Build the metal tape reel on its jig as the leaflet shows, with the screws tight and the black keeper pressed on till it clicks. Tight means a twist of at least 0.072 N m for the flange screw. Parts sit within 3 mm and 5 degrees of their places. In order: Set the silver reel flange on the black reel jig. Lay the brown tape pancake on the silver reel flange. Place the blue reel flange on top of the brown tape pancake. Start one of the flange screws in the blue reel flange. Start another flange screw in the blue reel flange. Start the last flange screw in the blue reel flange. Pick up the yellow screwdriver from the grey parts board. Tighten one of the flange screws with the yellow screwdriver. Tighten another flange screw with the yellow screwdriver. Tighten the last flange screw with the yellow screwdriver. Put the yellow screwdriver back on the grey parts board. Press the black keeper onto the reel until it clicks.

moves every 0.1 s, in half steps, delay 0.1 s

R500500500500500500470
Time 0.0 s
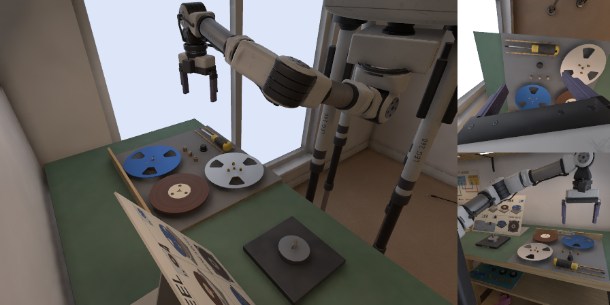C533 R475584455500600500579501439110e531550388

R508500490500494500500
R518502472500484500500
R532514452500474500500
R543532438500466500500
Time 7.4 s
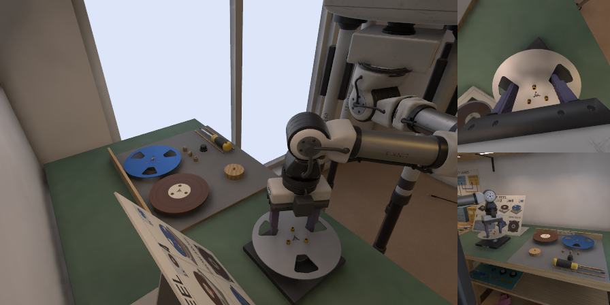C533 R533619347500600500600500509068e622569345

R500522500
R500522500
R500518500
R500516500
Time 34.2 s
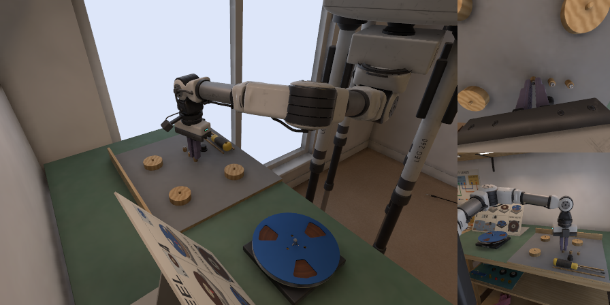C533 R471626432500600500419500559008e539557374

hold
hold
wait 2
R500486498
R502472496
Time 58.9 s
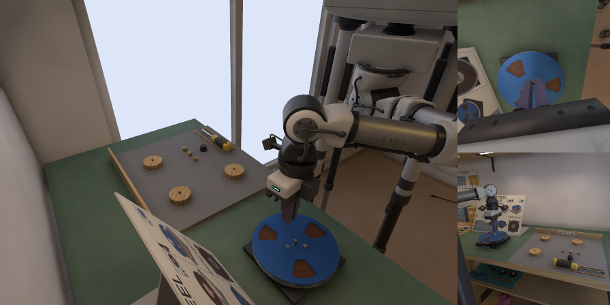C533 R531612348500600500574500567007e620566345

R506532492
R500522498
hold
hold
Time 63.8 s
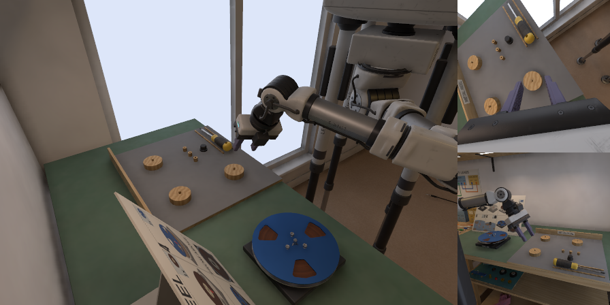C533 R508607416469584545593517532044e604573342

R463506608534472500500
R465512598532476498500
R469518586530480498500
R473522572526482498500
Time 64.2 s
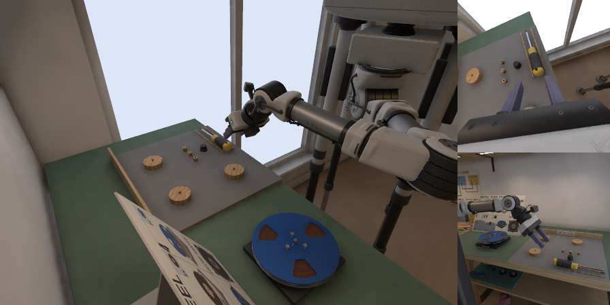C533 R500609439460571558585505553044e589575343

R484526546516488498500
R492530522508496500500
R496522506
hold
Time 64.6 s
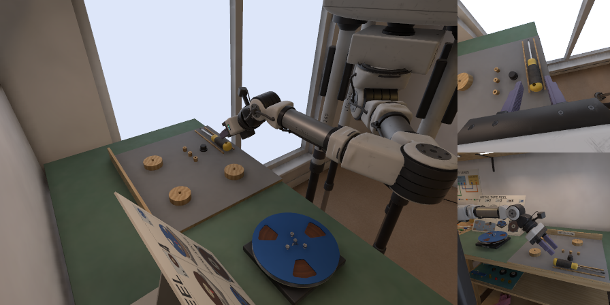C533 R498614446458567561582500557044e585578344

hold
hold
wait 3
R494520508
R488538516
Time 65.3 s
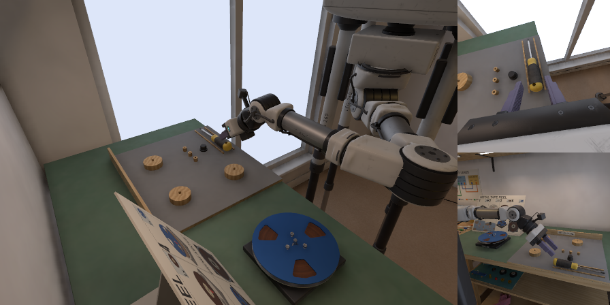C533 R498614446457567561582500557044e585578344

R486546518
R490538514
R492532510
R494528508
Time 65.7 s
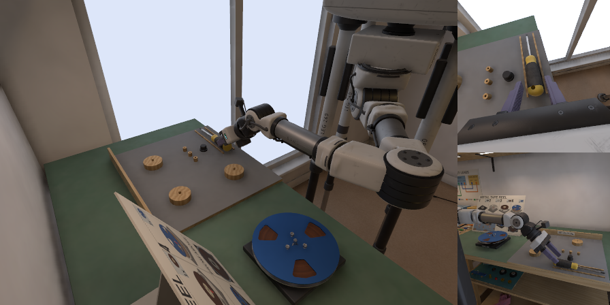C533 R495623449458567561582500557044e580581345

R496518504
hold
hold
R500500500
R500500500500500500497
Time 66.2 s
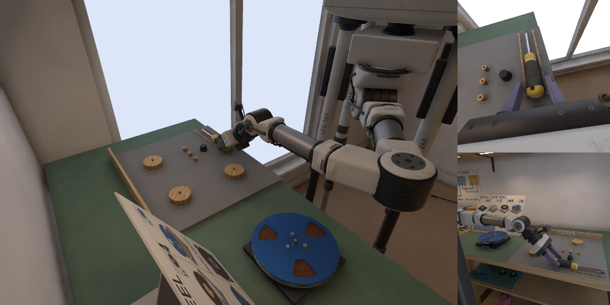C533 R494626450457567561582500557044e579583346

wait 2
R500500500500500500496
hold
R500500500500500500497
hold
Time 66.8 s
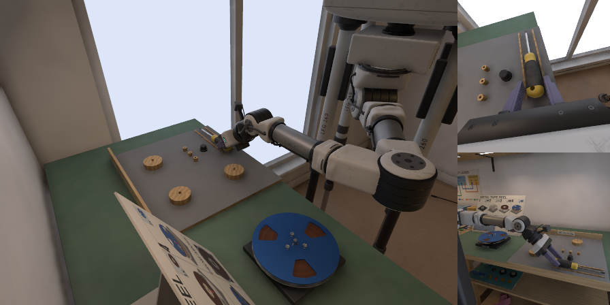C533 R494626450457567561582500557037e579583346

R500500500500500500497
hold
R500500500500500500497
hold
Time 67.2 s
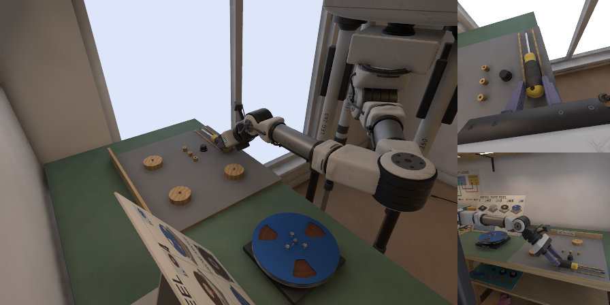C533 R495626450457567561582500557033e579583345

R500502500
hold
hold
R508502488
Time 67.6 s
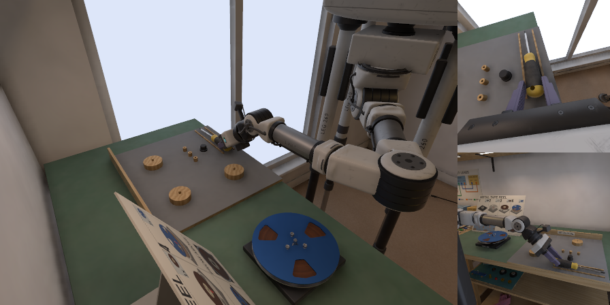C533 R495626450457567561582500557033e579583345

R516502476
R520500470
R518502474500500500497
R512510484500500500496
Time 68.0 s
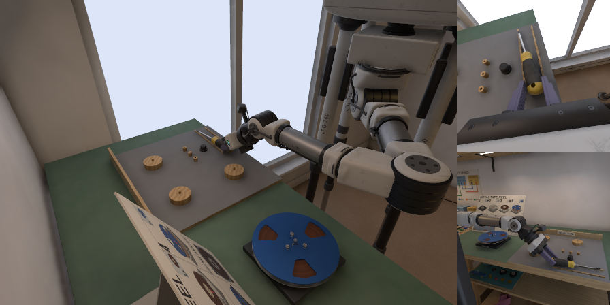C533 R498626445457567561582500557032e584583344

R504518494
R500514500
R498506500500500500497
R500502500
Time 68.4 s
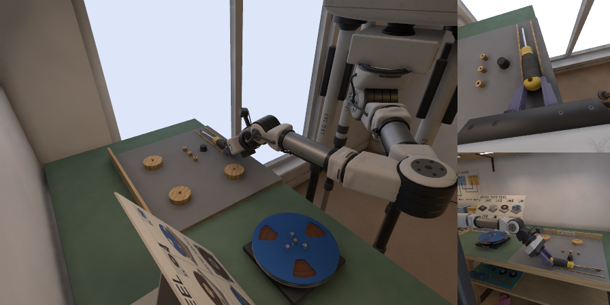C533 R499628444457567561582500557025e587585344

R500502500500500498497
hold
hold
R500504500498500500496
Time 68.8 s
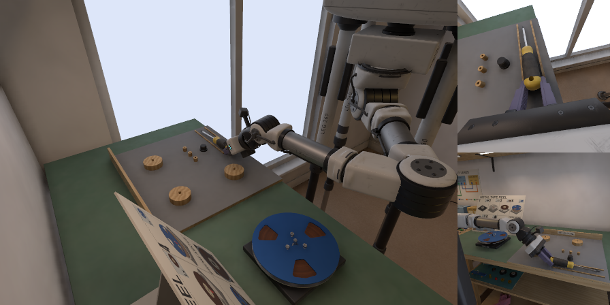C533 R499628444457567561582500557025e587585344

R500506500498500500509
R500508500
hold
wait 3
R500486502
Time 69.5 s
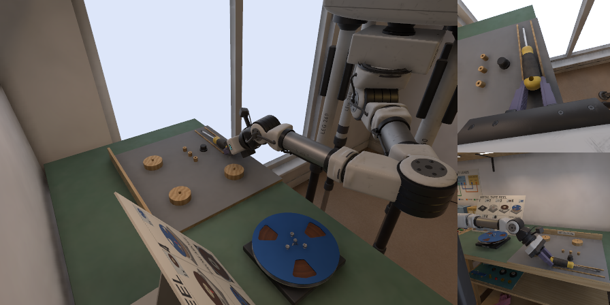C533 R499628444457566561582501557025e587585344

R498464504
R496442506
R494438508
R492436512
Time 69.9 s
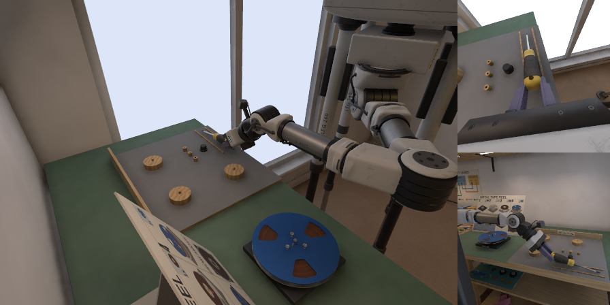C533 R498620444458567560582500557025e586581344

R488438516
R486440520
R484442522
R484450522
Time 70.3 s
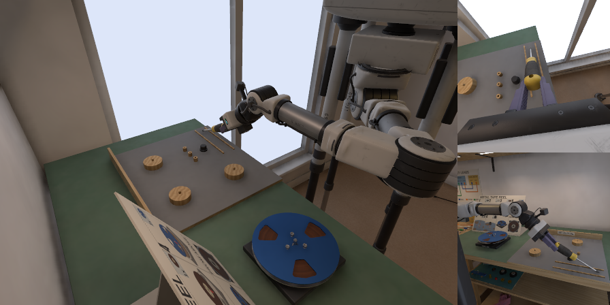C533 R496608448458567561582500557024e582574345

R486460520
R492478512
R498492504
hold
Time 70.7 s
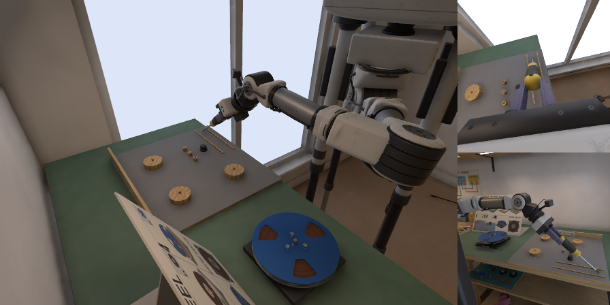C533 R493601451458567561582500557025e577569347

hold
R500500500500500500490
hold
hold
hold
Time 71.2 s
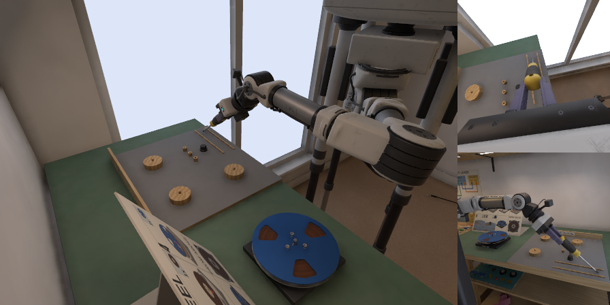C533 R494601451458567561582500557024e577569347

hold
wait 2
R510510486502500500506
R518522472
R524538466500500500500
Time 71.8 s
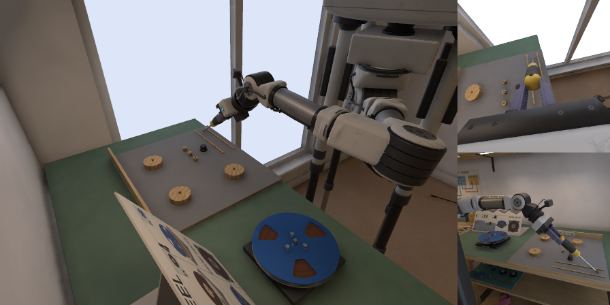C533 R494601451457567561582500557024e578570346

R522550468
R518556474
R516556480
R512558484
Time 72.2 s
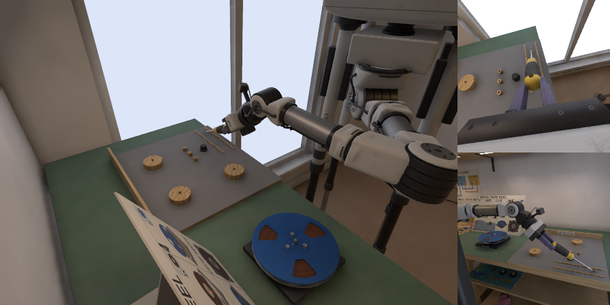C533 R498610444457566562582500557025e587578344

R508558488
R506552492
R504542496
R502536498
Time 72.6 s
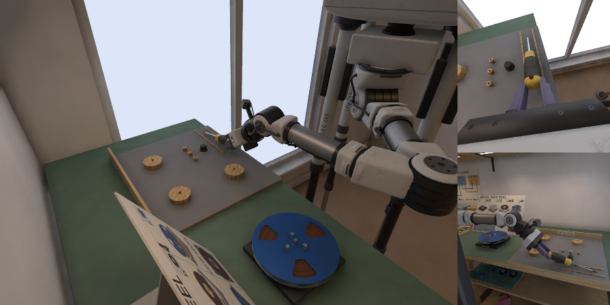C533 R500623441457566561582500557024e591584343

R500530498
R500520498
hold
R500502500
